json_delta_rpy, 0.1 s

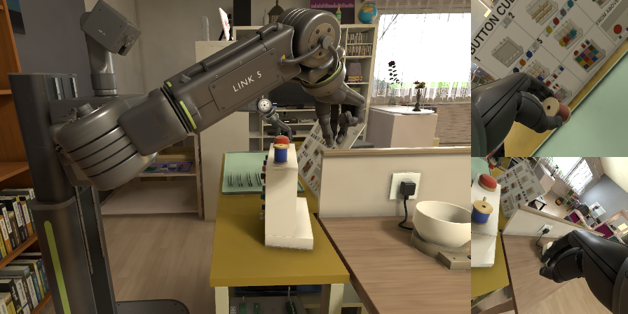R 583 -339 1092, 11 9 -99, 76 64 14, 6, tips 12 30 105, 20 48 105, 5 48 105, -8 34 56, -17 33 50. L 666 442 900, 1 1 -100, -98 21 0, 23, tips 12 -20 104, 21 -55 105, 5 -56 105, -8 -34 48, -18 -34 43. Base. Camera 386 -821 1200, 4 96 -27, 100 -5 -2

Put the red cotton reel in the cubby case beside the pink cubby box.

{"left": {"position": {"x": 1.9, "y": -19.4, "z": 15.9}, "rotation": {"roll": 0.0, "pitch": 0.2, "yaw": 0.0}, "grip": 0.10, "ring": {"ring_x": 0.1, "ring_y": -0.9, "ring_z": -1.2}}}
